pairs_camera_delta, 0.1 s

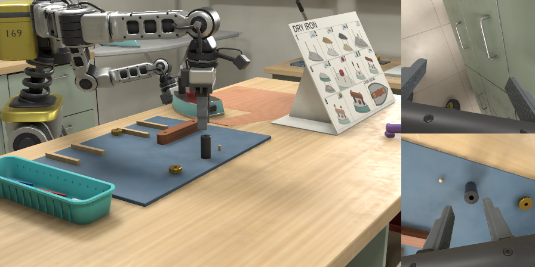R 6 -27 1205, 1 96 30, -9 29 -95, 41. L -68 -51 2065, 35 94 2, 31 -9 -94, 110. Base. Camera 1316, -2 -96 -29

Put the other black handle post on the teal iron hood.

R: position x=+3 y=+10 z=-4 rotation rx=-0.3 ry=+0.1 rz=-0.2 | L: position x=+0 y=+0 z=+0 | base forward=+0 left=+0 turn_left=+0.0
